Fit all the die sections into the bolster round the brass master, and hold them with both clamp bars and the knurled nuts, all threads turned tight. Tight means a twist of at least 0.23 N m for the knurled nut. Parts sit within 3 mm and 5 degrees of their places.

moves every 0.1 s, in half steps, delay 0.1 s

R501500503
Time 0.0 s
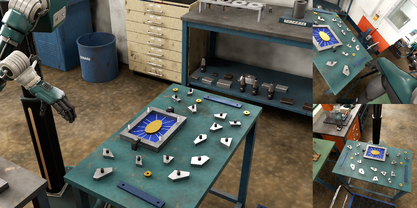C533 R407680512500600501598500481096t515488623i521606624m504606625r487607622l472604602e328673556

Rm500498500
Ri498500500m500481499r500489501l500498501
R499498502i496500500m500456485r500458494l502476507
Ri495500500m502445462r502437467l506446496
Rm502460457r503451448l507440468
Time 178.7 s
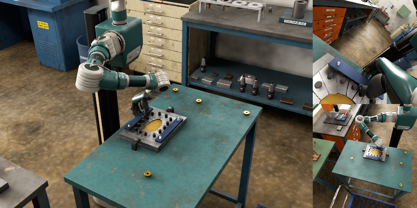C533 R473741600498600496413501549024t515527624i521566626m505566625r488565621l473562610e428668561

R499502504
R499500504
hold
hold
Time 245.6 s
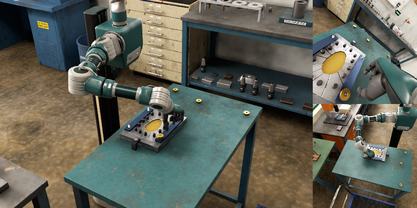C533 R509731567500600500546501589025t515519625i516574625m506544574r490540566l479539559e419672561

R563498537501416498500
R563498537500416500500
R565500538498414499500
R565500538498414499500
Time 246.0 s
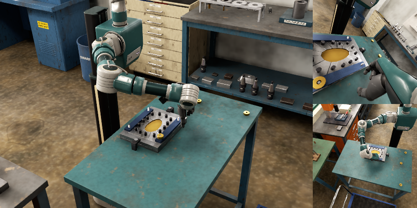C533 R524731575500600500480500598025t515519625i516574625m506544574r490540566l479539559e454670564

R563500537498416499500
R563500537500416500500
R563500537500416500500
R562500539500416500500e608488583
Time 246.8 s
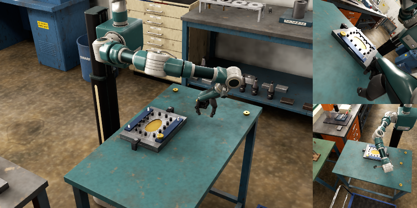C533 R551731589500600500401500516025t515519625i516574625m506544574r490540566l479539559e497669594

R561500537499414497500
R561500537499414497500
R562500535499416497500
R564500536499416497500
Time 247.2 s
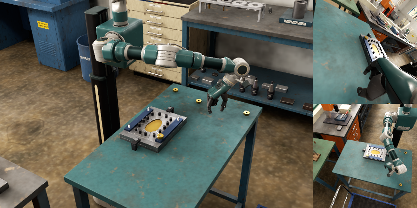C533 R562731595500600500407500464025t515519625i516574625m506544574r490540566l479539559e504668605

R562500535499414497500e516510531
R562502535498414499500e509526516
R563502533501416498500e503532503
R563502533501416498500e501530498
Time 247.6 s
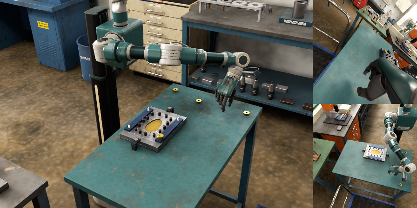C533 R575731602499600499444499417025t515519625i516574625m506544574r490540566l479539559e508670612

R563502533499414497500e499518496
R564500534499414496500
R564500534501416496500
R561508532501418496500
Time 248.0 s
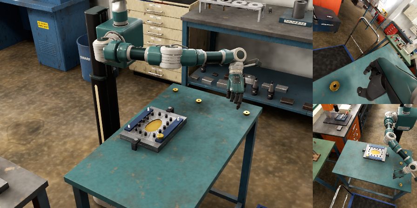C533 R590731610500600499508499400025t515519625i516574625m506544574r490540566l479539559e508672612

R557518531501424498500
R546534525501438498500
R534546518501454496500
R517548511501474496500
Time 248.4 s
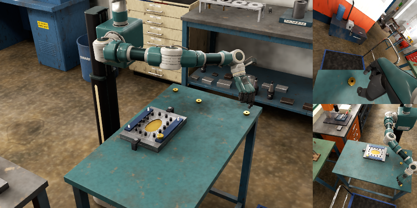C533 R599736615499600498547499412025t515519625i516574625m506544574r490540566l479539559e508673612

R507540505501488496500
R499524502
hold
R497500501
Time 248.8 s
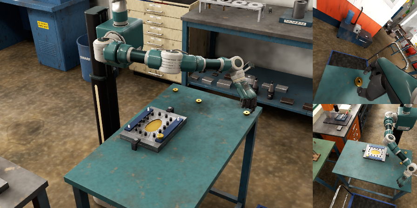C533 R601743616501600499555499416025t515519625i516574625m506544574r490540566l479539559e508678611

hold
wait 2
R499512504t500506500i500495500
R499522504e504530508
R499526504t500506500i500495500
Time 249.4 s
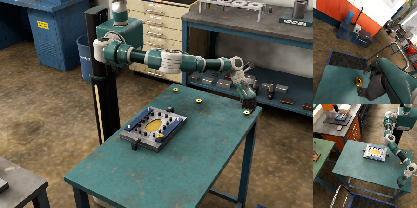C533 R601743616501600499555499416023t515520625i516573625m506544574r490540566l479539559e508678611

R497520501t500505500i500495500
R497514501t500504500i500495500e502522505
R497508501t500502500i500495500e504522506
Ri500498500
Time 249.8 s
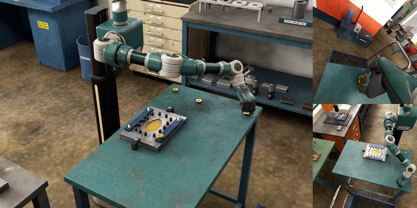C533 R601748616501600499555499416013t515527625i516567626m506544574r490540566l479539559e508683612

R499500502t500506498i500495498m500500499r500500499l500500499
Rt501510497i501492497m500500497r500500497l500500497
Rl501500497
Rm500500497r500500497
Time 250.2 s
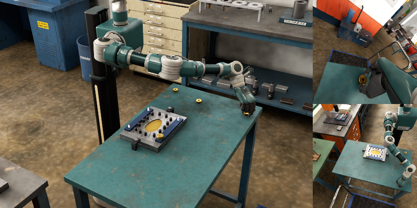C533 R601749616501600499555499416011t515528624i516566625m506544573r490540565l479539558e508685612

Rm500500497r500500497l501501498
Rm500500497l500500498
Rm500500497r500500497l500500498
Rt500509498i501490498m500500497r500500497l500500498
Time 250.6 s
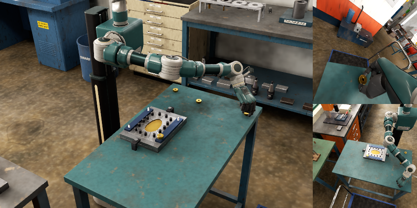C533 R601749616501600499555499416011t516529624i516566625m506544569r490540562l479540555e508685612

Rt500513497i501487497m500500497l500501498
R497496501i502486497m500500497r500501497l500501498
R497484501i502486496
R497468501t501513496m500501498l500501499
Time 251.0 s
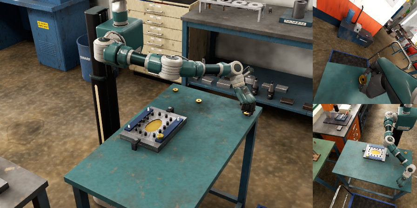C533 R601748616501600499555499416011t515529624i516565625m506544565r490540558l479540552e507684611

R496446501r500501499l500501499
R485432499500496500500
R457432491500484500500
R424442481500472500500r499501499
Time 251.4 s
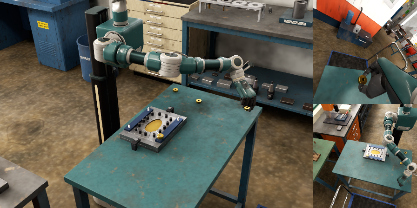C533 R600739616501600499555499417011t515529624i516565625m506545563r490541557l478541551e506679608

R398462472500464500500
R383482471499460502500
R377496471499456502500
R377500471501454503500
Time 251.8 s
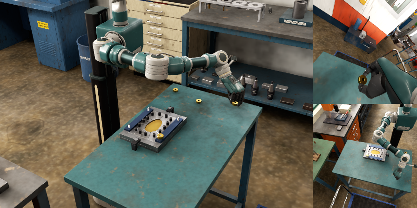C533 R582731610501600499573498432011t515529624i516565625m506545563r490542556l478541551e490672586

R377498471501456503500
R375500470501456503500
R375500470502456501500
R377500471502454501500
